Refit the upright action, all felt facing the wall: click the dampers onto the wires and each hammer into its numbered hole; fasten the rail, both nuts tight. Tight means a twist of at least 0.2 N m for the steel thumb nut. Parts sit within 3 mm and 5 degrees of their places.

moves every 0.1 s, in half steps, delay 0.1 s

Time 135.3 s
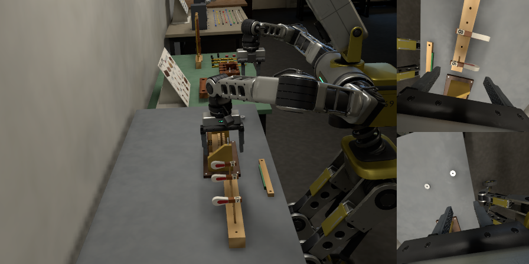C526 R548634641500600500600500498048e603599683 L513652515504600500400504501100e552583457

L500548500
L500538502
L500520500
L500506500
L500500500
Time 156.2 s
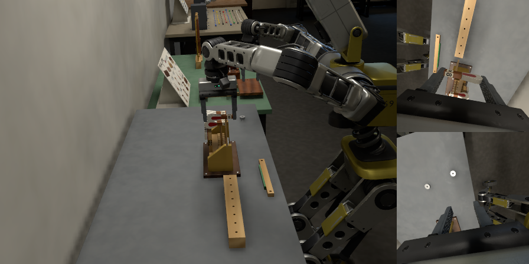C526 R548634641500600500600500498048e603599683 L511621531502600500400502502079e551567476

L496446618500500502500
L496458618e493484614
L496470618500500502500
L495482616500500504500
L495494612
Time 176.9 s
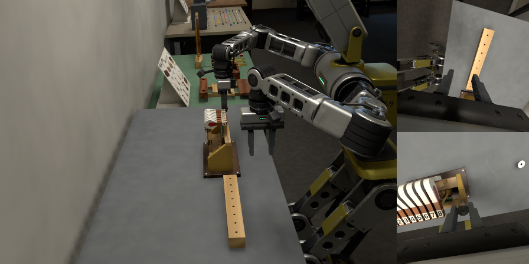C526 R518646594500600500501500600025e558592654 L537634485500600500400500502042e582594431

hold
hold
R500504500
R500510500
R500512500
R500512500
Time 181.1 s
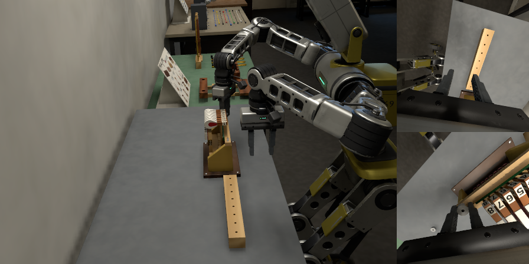C526 R518653594500600500435500424025e560583651 L537634485500600500400500502042e582594431

R498502500500618500500
R498502500500614500500
R498502500500602500500
R498502502500584500500
R498502502500548500500
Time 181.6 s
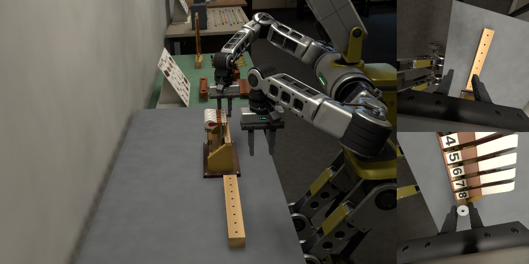C526 R518653594500600500401500515025e560579649 L537634485500600500400500502042e582594431

R498502502500516500500
hold
hold
R500500500500500500500
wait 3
R498500500500466500510
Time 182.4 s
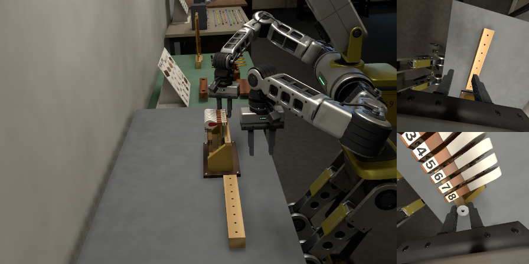C526 R518653594500600500404500529025e560578649 L537634485500600500400500502042e582594431

R498502502500430500509
R498502502500406500500
R502500500500392500500
R502500498500388500500
R500500500500386500500e498512504
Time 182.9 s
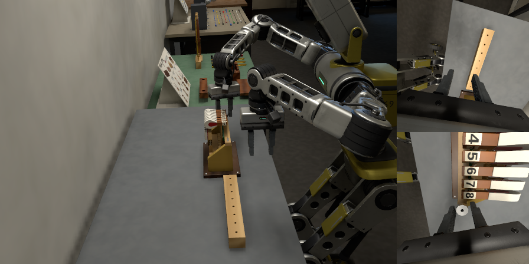C526 R518653594500600500411500455034e560583651 L537634485500600500400500502042e582594431

R498500500500386500500
R500500500500386500500
R502500500500386500500
R502500502500386500500
R500500500500386500500e498510504
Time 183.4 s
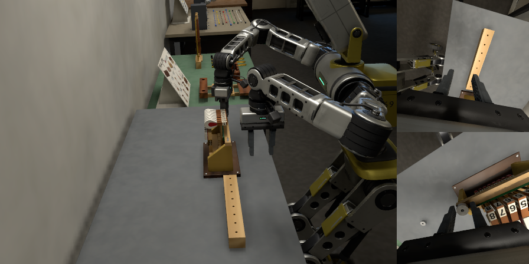C526 R518653594500600500496500400034e559587652 L537634485500600500400500502042e582595431

R500502500500386500500
R500500500500386500500
R500500500500386500500
R498500500500386500500e498508500
R500500500500386500500
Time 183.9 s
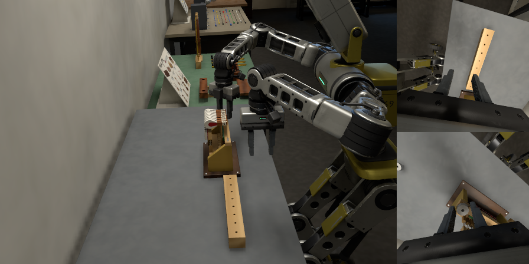C526 R518653594500600500586500449034e558590653 L537634485500600500400500502042e582594431

R500500500500386500500
R500500502500384500500
R500500500500384500500
R500500500500386500500e498506500
R500500500500386500500
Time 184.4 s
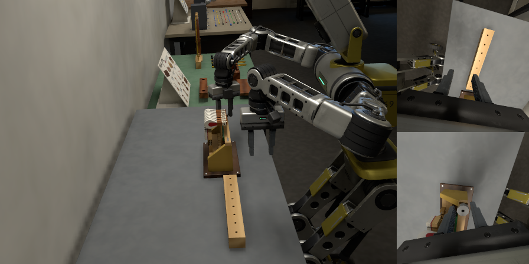C526 R518653594500600500585500552034e558593654 L537634485500600500400500502042e582594431

R500500500500386500500
R500502500500386500500
R500500500500386500500e498504498
R500500500500386500500
R500500498500388500500
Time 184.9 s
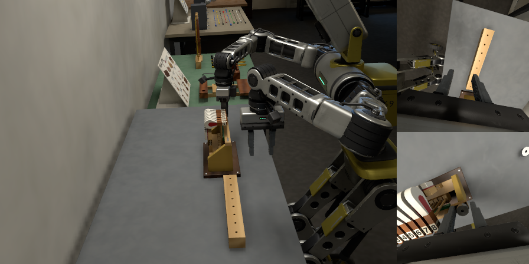C526 R518653594500600500495500600034e558596654 L537634485500600500400500502042e582594431

R500500500502400500500
R500500500502418500500
R500500500500452500500
hold
hold
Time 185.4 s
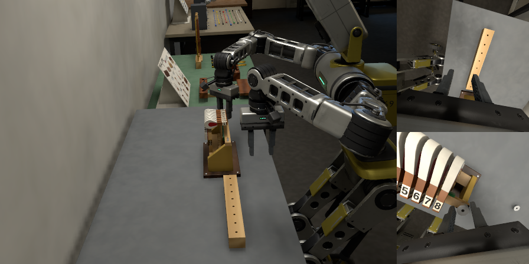C526 R518653594500600500432500573034e558598654 L537634485500600500400500502042e582594431

hold
R500500500500500500478
hold
hold
hold
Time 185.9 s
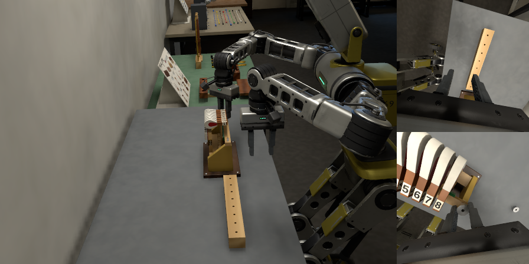C526 R518653594500600500432500573024e558598654 L537634485500600500400500502042e582594431

R498500500500518500500
R498500500500550500500e502490500
R500500500500580500500
R500500500500602500500
R500500500500612500500
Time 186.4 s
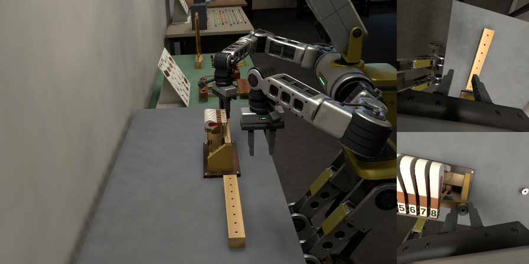C526 R518653594500600500479500598024e558596654 L537634485500600500400500502042e582594431

R500500500500614500500e502486498
R500500500500614500500
R500500500500614500500
R500500500500614500500
R500500500500614500500
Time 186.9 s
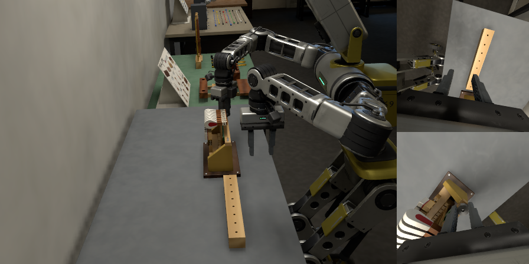C526 R518653594500600500576500565024e558594654 L537634485500600500400500502042e582595431

R500500500500614500500e502486498
R500500500500614500500
R500500500500614500500
R500500500500614500500
R500500500500614500500e502486496
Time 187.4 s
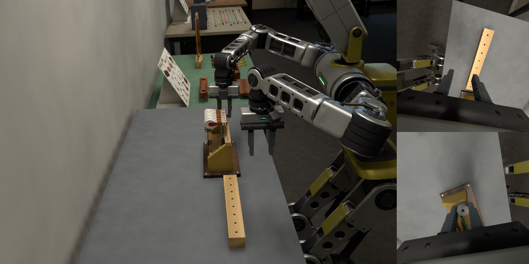C526 R518653594500600500594500465024e558591653 L537634485500600500400500502042e582594431

R498500500500614500500
R498500500500614500500
R498500500500614500500
R498500500500614500500e502482494
R498500500500614500500
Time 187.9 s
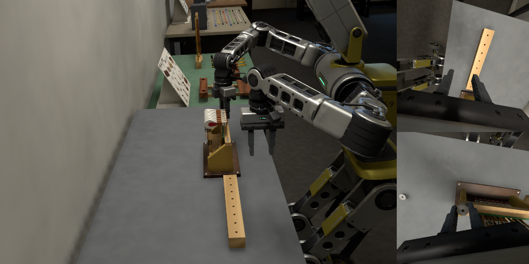C526 R518653594500600500514500401024e559587652 L537634485500600500400500502042e582594431

R498500500500616500500
R498500500500616500500
R498500500500614500500
R498500500500614500500e504480492
R498500500500614500500
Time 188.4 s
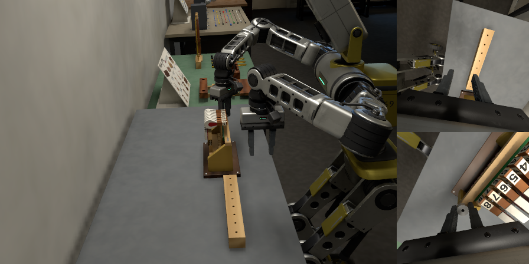C526 R518653594500600500419500441024e560583651 L537634485500600500400500502042e582595431

R498500500500614500500
R498500500500606500500
R498500500500592500500
R498500500500566500500
R498500500500530500500
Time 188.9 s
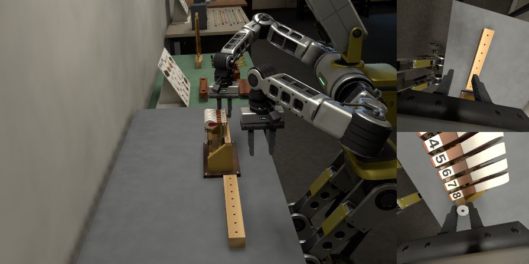C526 R518653594500600500403500525024e560580650 L537634485500600500400500502042e582595431

R498500500500508500500
hold
hold
R498500500500466500510
R498500500500430500500e498506502
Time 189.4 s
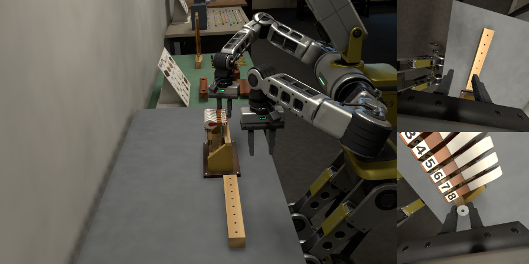C526 R518653594500600500402500520029e560580650 L537634485500600500400500502042e582595431

R500500500500404500500
R502500500500392500500
R500502500500386500500
R500500500500386500500
R500500500500386500500
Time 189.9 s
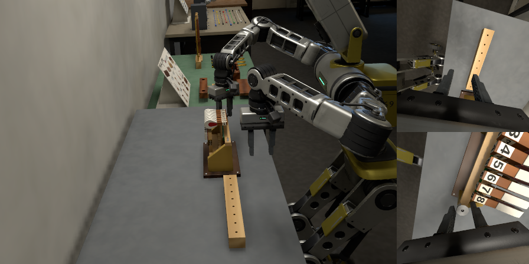C526 R518653594500600500430500429034e559584651 L537634485500600500400500502042e582595431

R500500500500386500500e498510504
R500500500500386500500
R500500500500384502500
R500502500500384500500
R500500500500386500500
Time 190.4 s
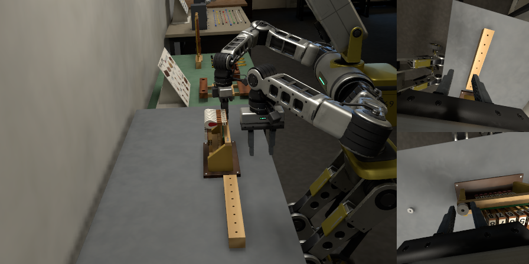C526 R518653594500600500530500404034e559588653 L537634485500600500400500502042e582594431

R500500500500386500500e500508504
R500500500500386500500
R500500500500386500500
R500500500500386500500
R500500500500386500500e500506502
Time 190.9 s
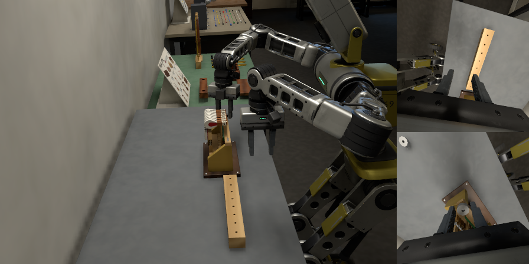C526 R518653594500600500598500480034e558592653 L537634485500600500400500502042e582595431

R500500500500386500500
R500500500500386500500
R500500502500386500500
R500500500500386500500
R500500500500386500500e498502498
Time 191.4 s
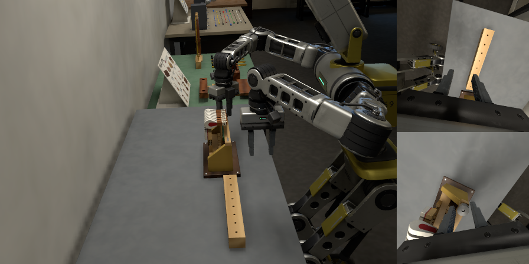C526 R518653594500600500564500577034e558595654 L537634485500600500400500502042e582595431

R500500500500386500500
R500500500500386500500
R500502500500386500500
R500500500500388500500
R500500500502400500500
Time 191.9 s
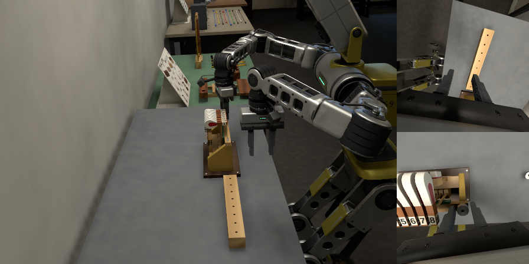C526 R518653594500600500464500593034e558597655 L537634485500600500400500502042e582594431

R500500500502418500500e500498500
R500500500500452500500
hold
R500500500500498500500
hold
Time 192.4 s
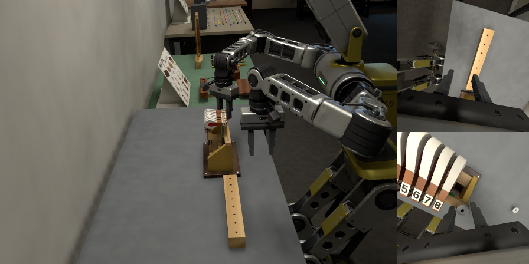C526 R518653594500600500431500572034e558597654 L537634485500600500400500502042e582594431

R500500500500500500478
hold
hold
hold
R500500500500506500500
R500500500500534500500
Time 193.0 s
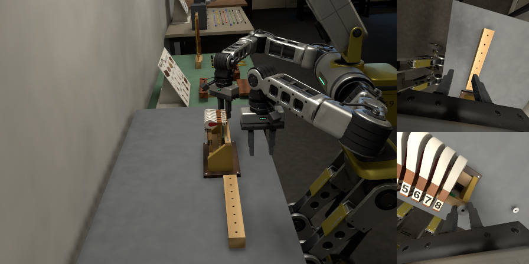C526 R518653594500600500431500573023e558597654 L537634485500600500400500502042e582594431

R500500500500566500500
R500500500500592500500
R500500500500606500500
R500500500500612500500e502486498
R500500500500614500500
